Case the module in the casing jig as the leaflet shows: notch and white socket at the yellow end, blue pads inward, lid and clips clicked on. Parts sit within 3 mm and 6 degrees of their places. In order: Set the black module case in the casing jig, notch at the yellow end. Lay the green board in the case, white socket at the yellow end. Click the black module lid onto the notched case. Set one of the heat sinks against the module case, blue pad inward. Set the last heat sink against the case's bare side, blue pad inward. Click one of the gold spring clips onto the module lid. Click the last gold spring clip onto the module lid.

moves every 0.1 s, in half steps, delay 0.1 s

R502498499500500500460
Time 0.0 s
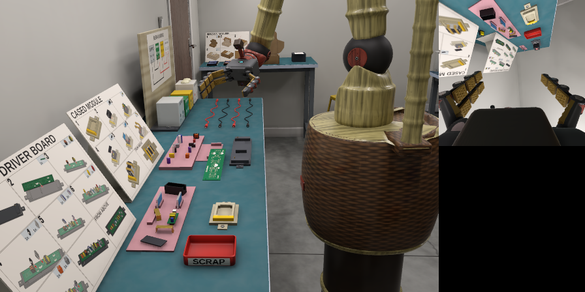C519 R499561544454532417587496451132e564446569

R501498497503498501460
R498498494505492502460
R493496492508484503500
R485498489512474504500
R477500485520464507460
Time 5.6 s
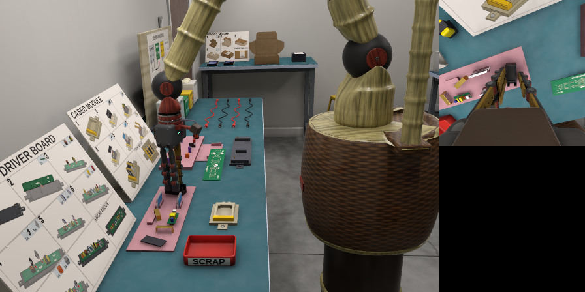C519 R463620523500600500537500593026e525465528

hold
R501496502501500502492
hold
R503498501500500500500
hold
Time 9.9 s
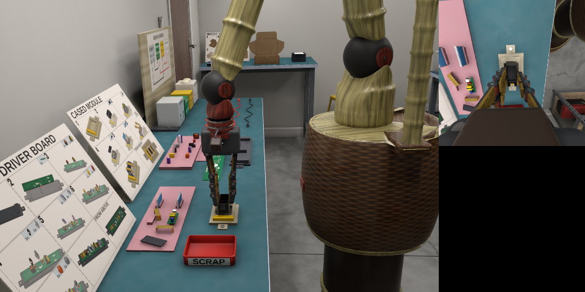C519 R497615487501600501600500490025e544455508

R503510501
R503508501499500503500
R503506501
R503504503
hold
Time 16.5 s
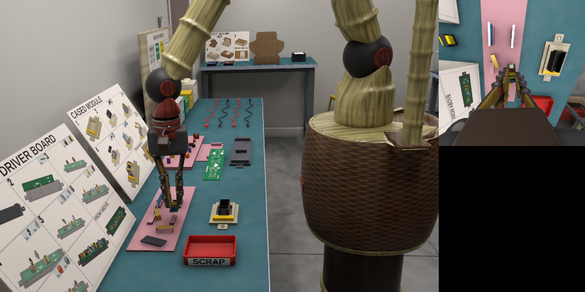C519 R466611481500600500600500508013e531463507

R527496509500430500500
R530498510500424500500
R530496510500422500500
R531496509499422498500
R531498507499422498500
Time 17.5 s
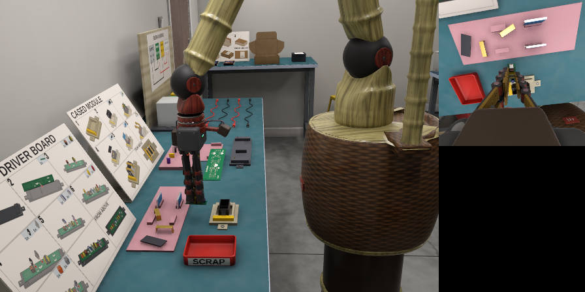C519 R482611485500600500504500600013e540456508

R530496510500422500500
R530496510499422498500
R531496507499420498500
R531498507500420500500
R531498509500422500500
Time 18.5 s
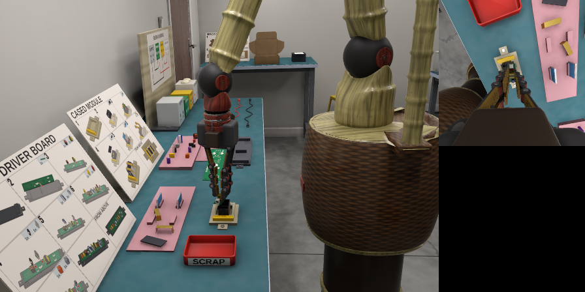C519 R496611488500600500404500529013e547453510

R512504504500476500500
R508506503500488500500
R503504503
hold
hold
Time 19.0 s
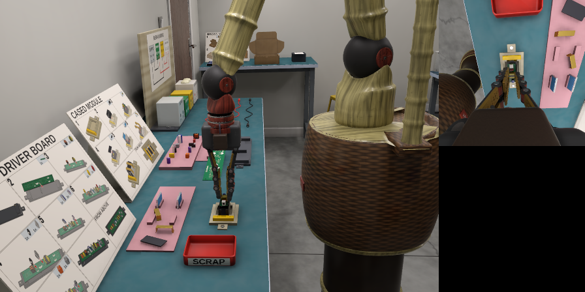C519 R497612488500600501400500510013e547453510

hold
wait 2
R503498501500498500500
hold
R502500499498498501500
R500502500
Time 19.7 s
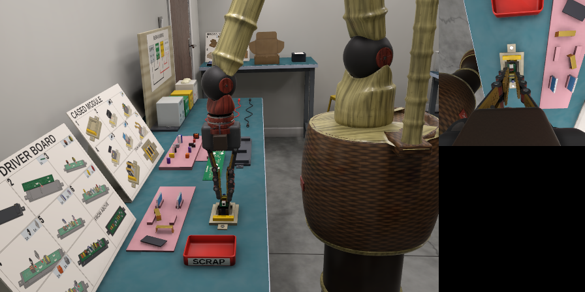C519 R497613488500600500400500509013e546453510

R501506502
R501506502
R503506501
R503506501
R503506501
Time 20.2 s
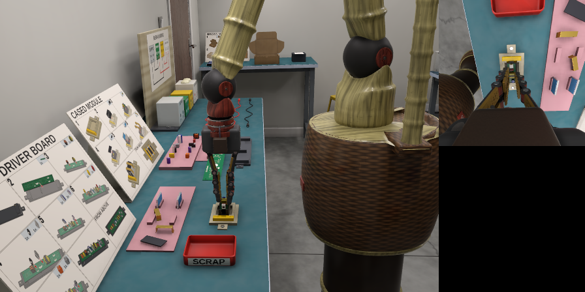C519 R497615488500600500400500509013e545454509

R501504502
hold
R503500503
R503498503
hold
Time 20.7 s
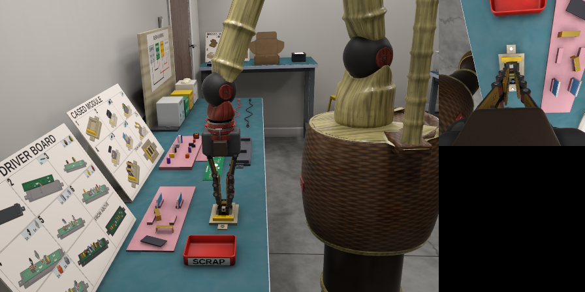C519 R497617488500600500400500509013e544455509

hold
R501496502500500500510
R501496502500500500507
hold
R503498501
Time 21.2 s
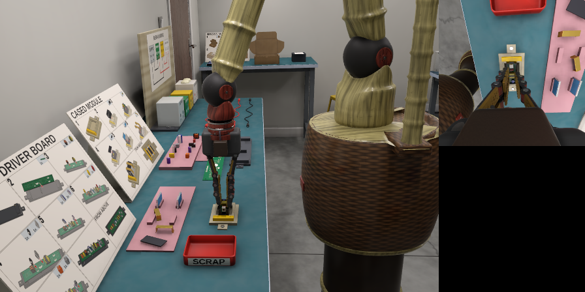C519 R497616488500600500400500509013e544455509

hold
hold
hold
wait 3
R503492501
R503488501
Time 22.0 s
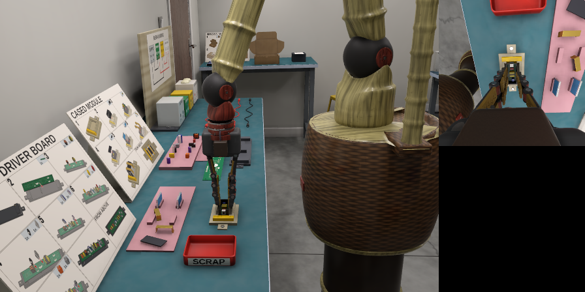C519 R497617488500600500400500509020e544456509

R500480500500502500500
R497476497500508500516
R488478492500518500500
R480484486500528500500
R470490479500540500500
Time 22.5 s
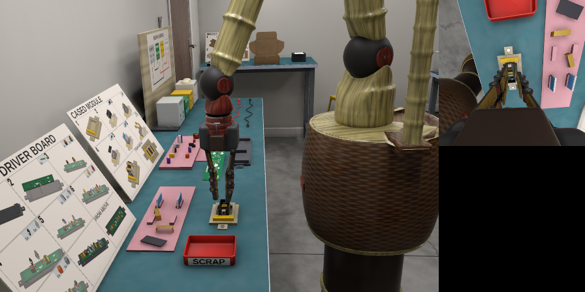C519 R496612487500600500402500518021e546454509

R463496471500552500500
R456498465500564500500
R449496462501572502500
R448496460501576502500
R447496458498576501500
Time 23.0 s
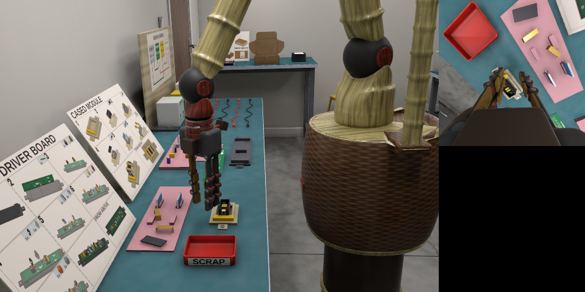C519 R483612478500600501426499567036e541457505

R445496459498576501500
R446496461500576500500
R445498459500576500500
R448500460499576503500
R451502461499574503500
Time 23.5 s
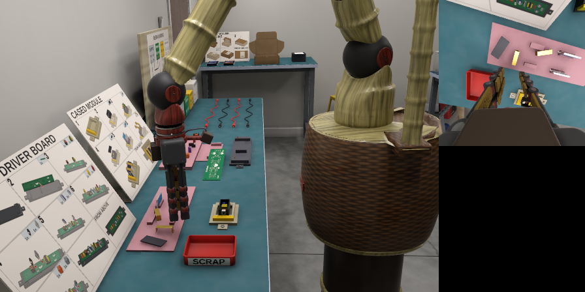C519 R468612466501600501488499599036e533464499

R455506466498568501500
R461512470498556501500
R470516477501544502500
R481518484501532502500
R487514490499520503500
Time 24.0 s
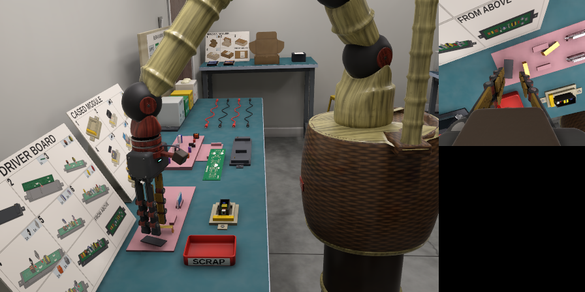C519 R457616458501600501540499592036e525473494

R494508496498510501500
R500502500
hold
hold
hold
hold
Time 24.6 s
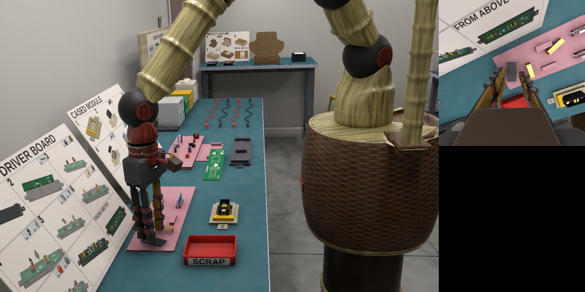C519 R456618457501600500546499589036e524476493

hold
R501498502
R501502502499502503500
R501506502
R501510504
R501512504
R503512501500500500480
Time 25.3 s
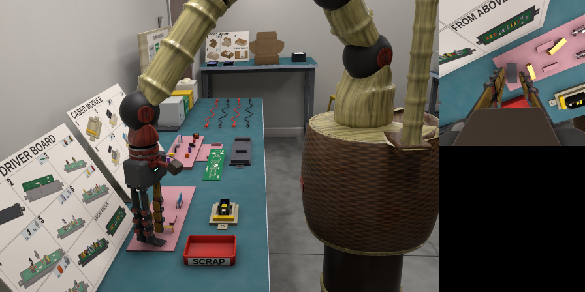C519 R456620457500600500547500588036e523477493

R503508501
R503504501
hold
hold
hold
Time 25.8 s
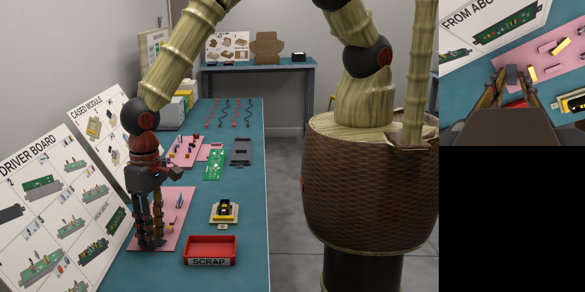C519 R456623457500600500547500588031e522479492

hold
hold
hold
hold
R503492501
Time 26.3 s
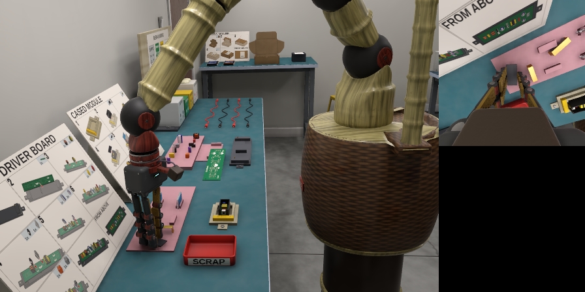C519 R456623457500600500547500588025e522479492

R503486501
R503476503
R507468506500504500500
R516462513500512500500
R528460521500520500500
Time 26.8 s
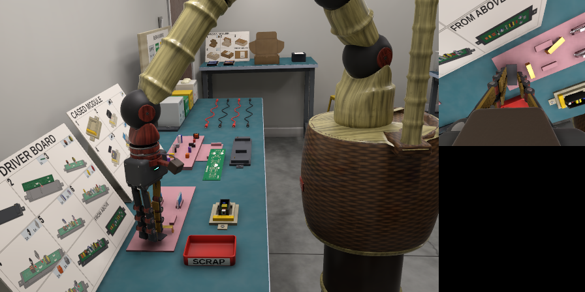C519 R456618457499600500549500587025e524476493

R539466530500530500500
R552476540502542499500
R565488550502552499500
R574492557500560500500
R580496561499564498500
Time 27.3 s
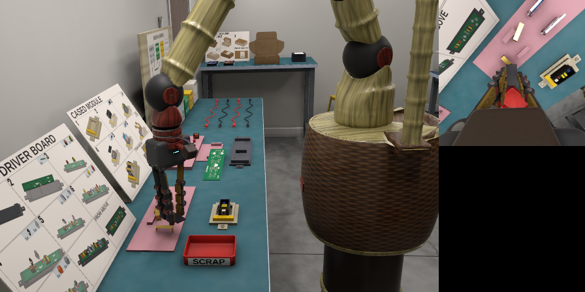C519 R469613467499600500577501564025e532465498

R582496562501566497500
R579496559501564497500
R573498555502560499500
R563498546502550499500
R552498540502540499500
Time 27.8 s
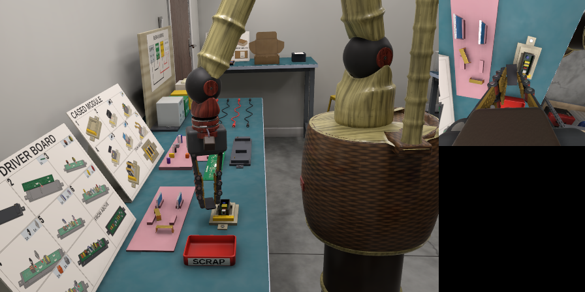C519 R490613482499600500599500511025e542456506

R537500529502530499500
R525504520499520498500
R513504510499510498500
R506502504
hold
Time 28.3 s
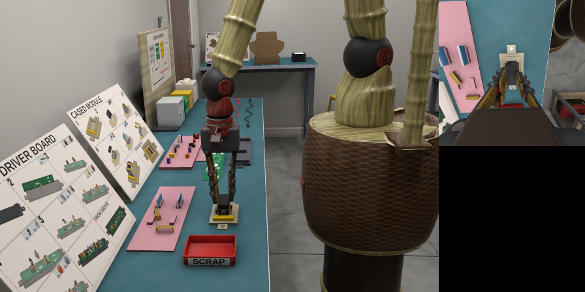C519 R497614488500600501600500491025e546454509

hold
hold
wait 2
R501498504
R501500504
R503502503
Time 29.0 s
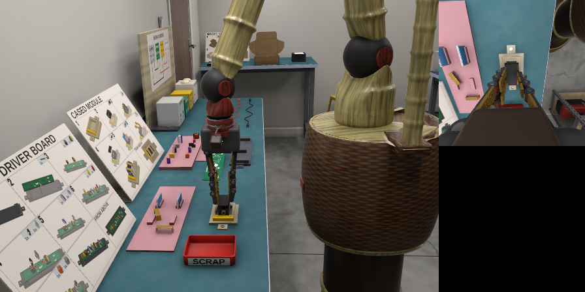C519 R497614488500600501600500491025e546454509

R503504501
R503506501499500503500
R503508501
R503510503
R503510503
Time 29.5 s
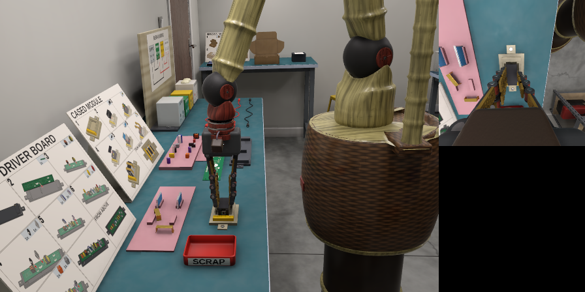C519 R497616488499600500600501491025e545455509

R503512503
R503514503
R503514503
R503516503
hold
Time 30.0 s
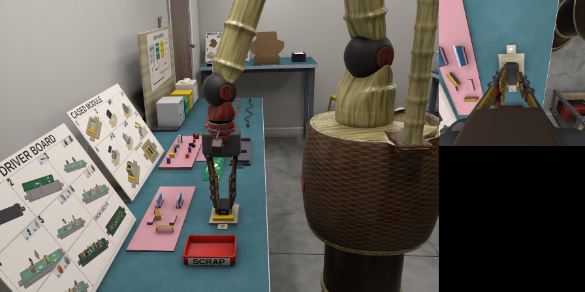C519 R497617488499600500600501491025e544456508

R503516503
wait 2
R503512503
R503506503
R503502503
R503498503500500500512
R503496503
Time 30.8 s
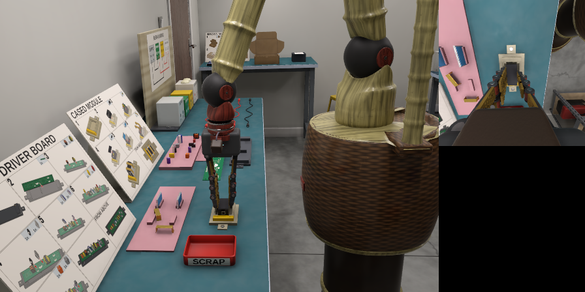C519 R497617488500600500600500491025e544456509

hold
hold
hold
hold
hold
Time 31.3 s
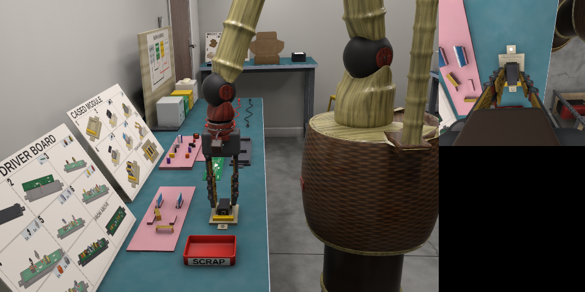C519 R497616488500600500600500491037e544456509

hold
R503492501
R501486502500500500478
R497480503
R492476507
R479478512
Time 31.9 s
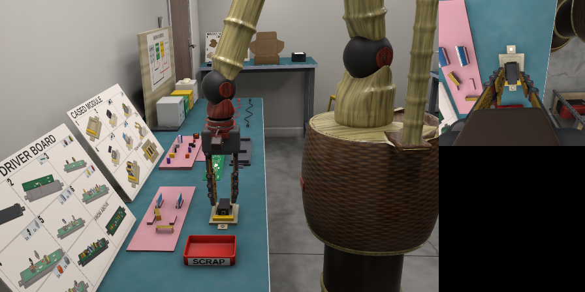C519 R497614488500600500600500491037e545454509

R465484520
R447492529
R435496536
R426498542
R422498541501502502500
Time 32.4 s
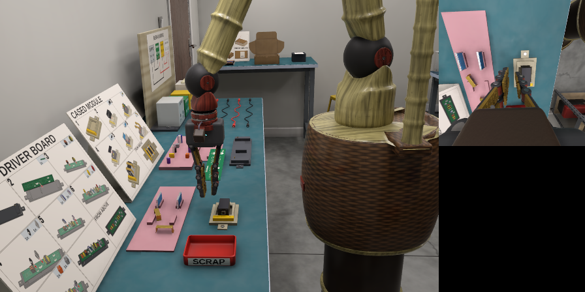C519 R486612494500600500600500491015e541455513

R431496538
R446498532
R462500523
R474504516
R488504509
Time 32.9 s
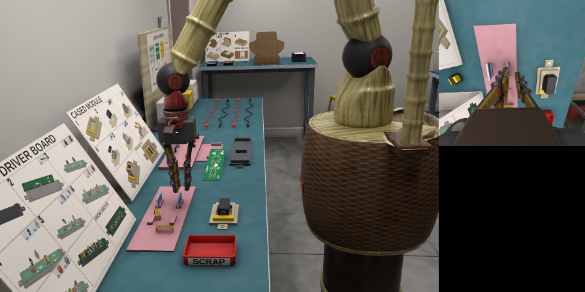C519 R468612503500600500600500490015e532460518

R497502503
R503500501
hold
hold
hold
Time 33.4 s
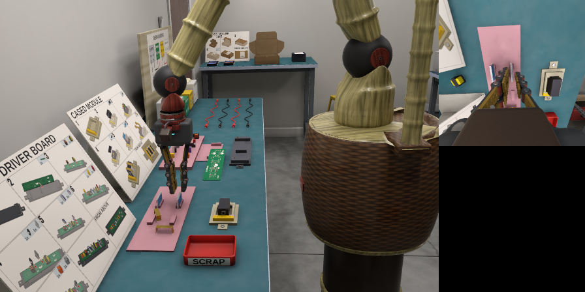C519 R467613504500600501600500490015e531461518

hold
R501498502
R501502502
R503508501
R503512501
R503514501
R501512502498500501485
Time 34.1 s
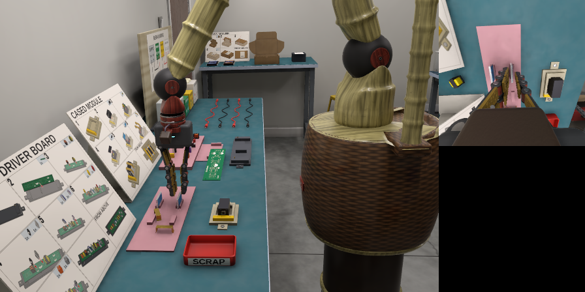C519 R467616504500600501600500490015e530463518

R503508501
R503504501
hold
hold
hold
